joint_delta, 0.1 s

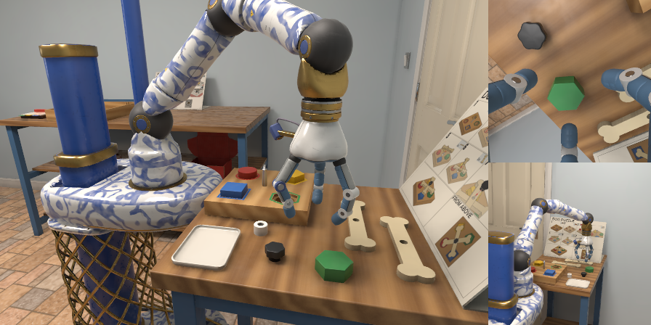R joints -4 39 -50 86 31 70 -78, 503 -240 100, -1 0 -100, 89 46 -1, 68, tips 0 -42 147, 36 21 146, -37 21 146. Torso joints 510. Base. Camera 524 -727 336, -26 91 -31, 96 27 -2

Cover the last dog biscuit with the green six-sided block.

R564564536401518518471501t500500500i500500500m500500500
